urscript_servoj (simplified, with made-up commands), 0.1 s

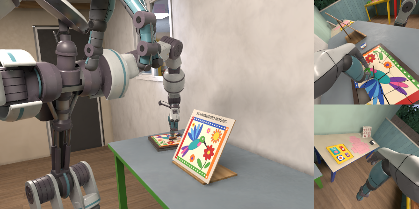R joints 108 54 -56 113 -106 101 -129, 648 -244 546, 0 0 -100, 100 0 0, 119, tips 21 -14 152, 30 130 154, 6 130 155. L joints 15 109 -113 80 39 76 12, -93 793 63, -7 -11 -99, -77 64 -1, 11, tips 20 -36 154, 24 -78 155, 9 -56 78. Torso joints 530. Base. Camera 969 -515 538, -66 73 -16, 75 66 -6
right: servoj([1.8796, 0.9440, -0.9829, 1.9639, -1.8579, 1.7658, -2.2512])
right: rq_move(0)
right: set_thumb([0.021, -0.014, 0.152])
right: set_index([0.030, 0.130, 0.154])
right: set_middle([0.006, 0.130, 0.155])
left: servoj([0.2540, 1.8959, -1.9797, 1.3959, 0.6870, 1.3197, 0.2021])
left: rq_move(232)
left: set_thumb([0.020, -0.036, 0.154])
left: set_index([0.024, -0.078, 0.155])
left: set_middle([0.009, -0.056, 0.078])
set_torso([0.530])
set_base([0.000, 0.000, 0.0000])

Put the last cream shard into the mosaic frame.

left: servoj([0.2537, 1.8965, -1.9780, 1.3977, 0.6861, 1.3176, 0.2018])
left: rq_move(255)
left: set_thumb([0.022, -0.047, 0.151])
left: set_index([0.025, -0.068, 0.153])
left: set_middle([0.009, -0.056, 0.079])
